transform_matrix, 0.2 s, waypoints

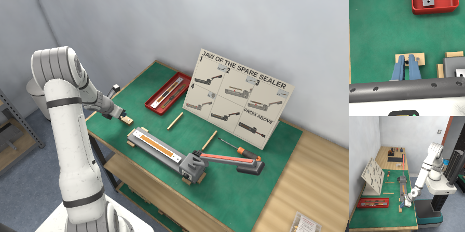R 510 346 66, 50 -3 -87, -4 -100 1, 7. Base. Camera 31 -288 978, 51 36 -78, 55 -84 -3
matrix: 0.866 -0.037 0.498 0.510 -0.028 -0.999 -0.026 0.346 0.498 0.009 -0.867 0.066; gripper: 0.007
base: 0.000 0.000 0.000

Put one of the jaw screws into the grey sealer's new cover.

matrix: 0.864 -0.089 0.496 0.486 -0.073 -0.996 -0.052 0.303 0.498 0.009 -0.867 0.081; gripper: 0.005
